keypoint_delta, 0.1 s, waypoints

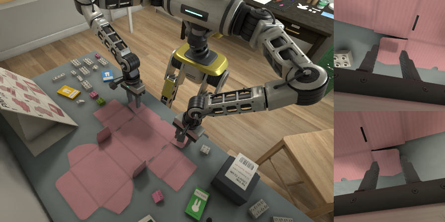R -121 660 563, 0 99 -12, -75 8 66, 44. L 96 661 371, -12 99 -1, -74 -8 67, 44. Base. Camera 699, 4 79 62, 100 -5 0

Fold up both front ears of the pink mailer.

R496517506495499499502499493 L506517496502499496495499501 B500500500
